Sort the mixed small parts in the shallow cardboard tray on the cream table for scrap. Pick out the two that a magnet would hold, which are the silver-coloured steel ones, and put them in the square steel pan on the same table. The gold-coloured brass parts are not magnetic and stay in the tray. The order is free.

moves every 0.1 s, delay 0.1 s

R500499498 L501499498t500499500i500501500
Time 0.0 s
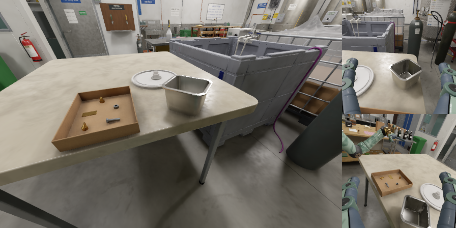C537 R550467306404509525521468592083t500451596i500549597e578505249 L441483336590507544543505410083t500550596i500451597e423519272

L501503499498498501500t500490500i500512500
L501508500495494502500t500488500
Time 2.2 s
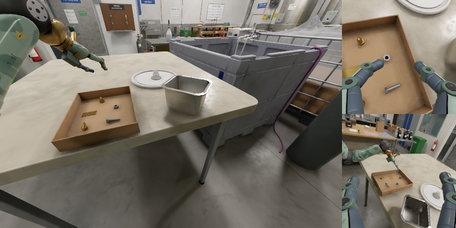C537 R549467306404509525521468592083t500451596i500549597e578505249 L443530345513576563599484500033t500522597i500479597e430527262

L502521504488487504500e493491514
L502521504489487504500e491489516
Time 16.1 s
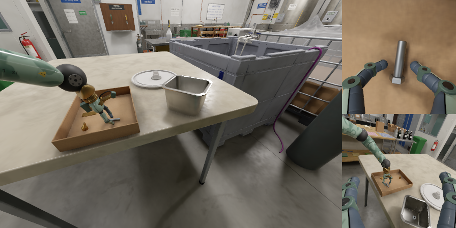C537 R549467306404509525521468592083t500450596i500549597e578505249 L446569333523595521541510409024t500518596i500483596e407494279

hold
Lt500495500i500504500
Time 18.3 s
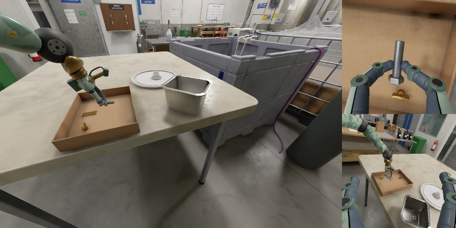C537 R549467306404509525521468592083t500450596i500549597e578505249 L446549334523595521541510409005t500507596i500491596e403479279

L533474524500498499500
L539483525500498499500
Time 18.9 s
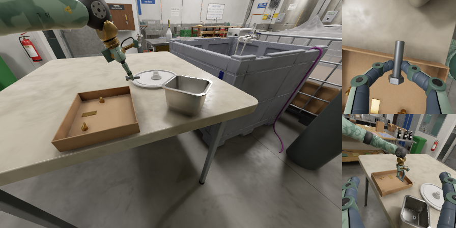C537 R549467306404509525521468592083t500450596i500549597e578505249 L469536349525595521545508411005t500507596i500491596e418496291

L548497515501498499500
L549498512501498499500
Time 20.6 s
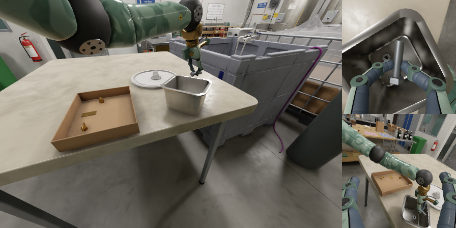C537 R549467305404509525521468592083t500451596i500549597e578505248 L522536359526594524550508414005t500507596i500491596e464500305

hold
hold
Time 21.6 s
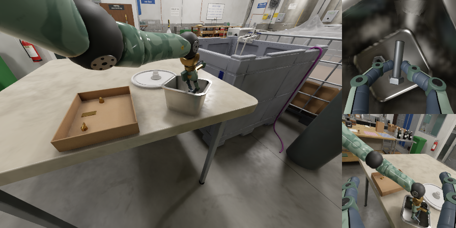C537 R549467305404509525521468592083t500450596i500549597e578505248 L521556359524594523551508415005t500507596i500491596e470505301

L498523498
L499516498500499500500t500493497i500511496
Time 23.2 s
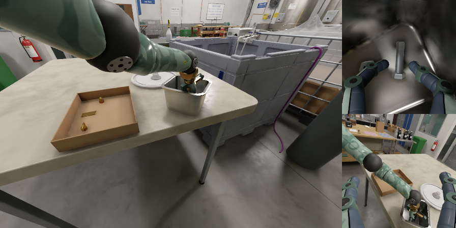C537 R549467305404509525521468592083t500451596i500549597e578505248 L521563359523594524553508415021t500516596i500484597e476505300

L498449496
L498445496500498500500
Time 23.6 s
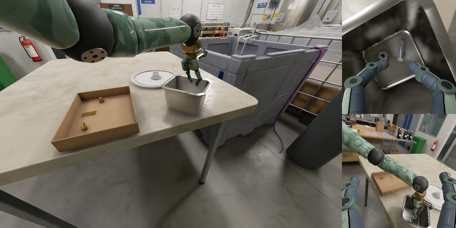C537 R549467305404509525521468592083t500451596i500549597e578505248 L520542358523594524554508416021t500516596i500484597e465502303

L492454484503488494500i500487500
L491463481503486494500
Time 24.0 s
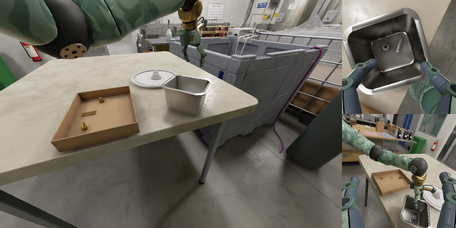C537 R549467305404509525521468592083t500450596i500549597e578505248 L517524352525591532569506428047t500529596i500471597e456501304

L495485489502491496500
L497491494501495498500
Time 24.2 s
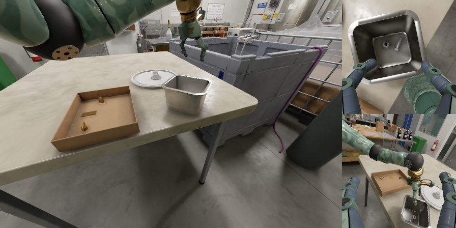C537 R549467305404509525521468592083t500451596i500549597e578505249 L516520349526590536575505434048t500530596i500471597e453501304

hold
L500499498
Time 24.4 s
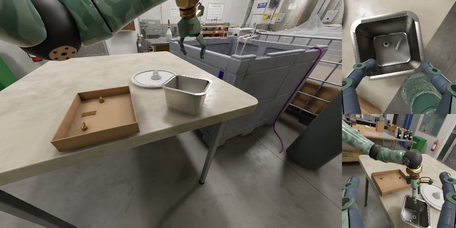C537 R549467305404509525521468592083t500451596i500549597e578505249 L515519349526589537577505436048t500530596i500471597e452502303

hold
hold
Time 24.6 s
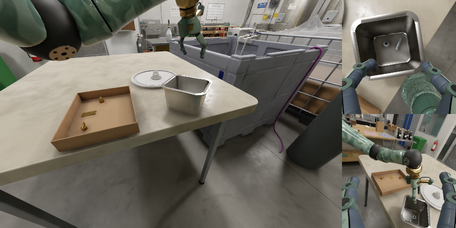C537 R549467305404509525521468592083t500451596i500549597e578505249 L515519348526589537577505436048t500530596i500471597e452501303

hold
hold
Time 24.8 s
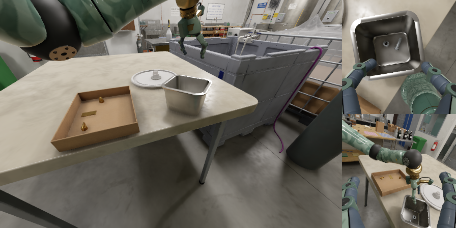C537 R549467305404509525521468592083t500451596i500549597e578505249 L515519348526589537577505436048t500530596i500471597e452502303

hold
hold
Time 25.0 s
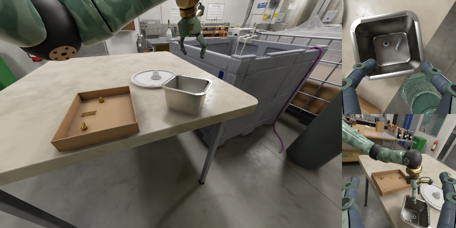C537 R549467305404509525521468592083t500450596i500549597e578505249 L516519348526589537577505436048t500530596i500471597e452502303

hold
hold
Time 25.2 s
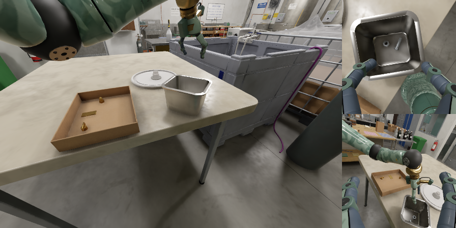C537 R549467305404509525521468592083t500451596i500549597e578505249 L516519348526589537577505436048t500530596i500471597e452502303

done
